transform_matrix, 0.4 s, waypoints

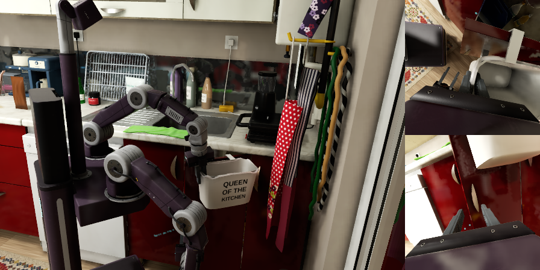R 333 -178 579, 49 87 0, 87 -49 0, 49. L 401 -146 806, 19 13 -97, 97 -20 16, 12. Camera -228 -1145 1412, 50 80 -32, 85 -52 4
right matrix: -0.001 0.870 0.493 0.333 -0.003 -0.493 0.870 -0.178 1.000 -0.001 0.003 0.579; gripper: 0.049
left matrix: 0.177 0.966 0.188 0.401 0.971 -0.203 0.126 -0.146 0.160 0.160 -0.974 0.806; gripper: 0.012

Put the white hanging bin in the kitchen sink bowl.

right matrix: -0.001 0.870 0.493 0.333 -0.003 -0.493 0.870 -0.178 1.000 0.000 0.003 0.579
left matrix: 0.190 0.959 0.209 0.386 0.968 -0.218 0.123 -0.145 0.163 0.179 -0.970 0.909; gripper: 0.000
